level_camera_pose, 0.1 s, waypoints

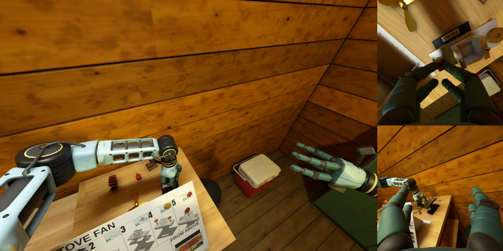R 353 344 275, -76 7 65, 62 37 69, 112, tips 19 -66 131, 19 66 131, -19 66 131, -19 -66 131. L -77 578 325, 0 100 0, 30 0 95, 7, tips 19 12 132, 19 -11 132, -19 -11 131, -19 11 131. Base. Camera 713, 0 62 78, 100 0 0
R588586319424507565562537569112t500500500i500500500m500500500r500500500 L481644331500600500530500595007t500500500i500500500m500500500r500500500 B500500500

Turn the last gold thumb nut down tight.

L481646331500600500529500596007i500499500
